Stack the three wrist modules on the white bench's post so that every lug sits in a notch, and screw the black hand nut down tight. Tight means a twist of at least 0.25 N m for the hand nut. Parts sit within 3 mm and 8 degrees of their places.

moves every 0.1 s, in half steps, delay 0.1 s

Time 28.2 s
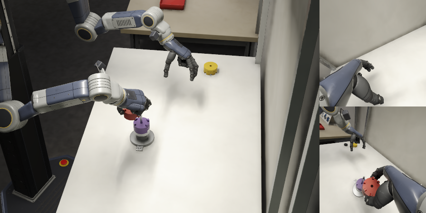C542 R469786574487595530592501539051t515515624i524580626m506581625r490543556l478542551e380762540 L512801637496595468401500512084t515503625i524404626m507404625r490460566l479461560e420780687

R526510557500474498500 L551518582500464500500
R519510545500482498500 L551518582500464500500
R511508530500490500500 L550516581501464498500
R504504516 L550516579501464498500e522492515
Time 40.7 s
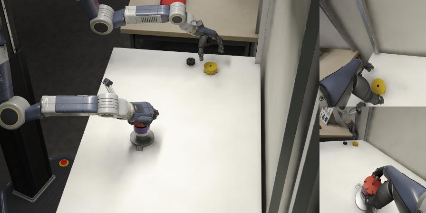C542 R474810584497593536595492531050t515515624i524579625m506579625r490543556l478542551e375772553 L543812683518595473417500444084t515503625i524404626m507404625r490460566l479461560e434775692

hold
R500498502
hold
hold
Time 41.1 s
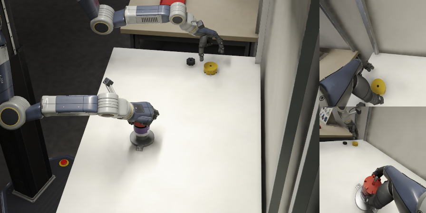C542 R474810584496593536595492531049t515515624i524579625m506579625r490543556l478542551e375772553 L544812683518595473417500444084t515503625i524404626m507404625r490460566l479461560e434775692

hold
R499500502t500508499i499496500m500498499
Rt500501500i500499500m500499500
Rt500499500i500501500m500501500
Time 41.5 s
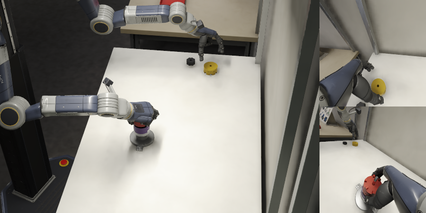C542 R474810584496593536595492531050t515514624i524580625m506579625r490543556l478542551e375772553 L543812683518595473417500444084t515503625i524404626m507404625r490460566l479461560e434775692

Rt500498500i500503500m500503500
Rt500497500i500504500m500504500
Rt500493500i500507500m500507500r500499502l500499501
Rt501492500m500506500r500498504l500498504
